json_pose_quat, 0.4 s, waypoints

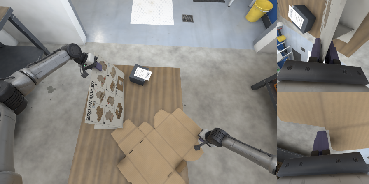R 269 -409 801, 0 0 -100, 70 71 0, 0. L 620 268 1025, 4 -51 -86, -7 85 -51, 16. Base. Head 3 68. Camera 217 3 1668, 38 2 -93, 6 -100 0
{"right": {"position": [0.269, -0.409, 0.801], "rotation": [0.001, -0.378, -0.926, 0.001], "gripper": 0.000}, "left": {"position": [0.620, 0.268, 1.025], "rotation": [0.011, -0.041, 0.963, -0.267], "gripper": 0.016}, "base": [0.000, 0.000, 0.000], "head": [0.058, 1.183]}

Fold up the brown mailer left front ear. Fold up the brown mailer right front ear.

{"left": {"position": [0.620, 0.259, 1.011], "rotation": [0.013, -0.041, 0.963, -0.266], "gripper": 0.000}}
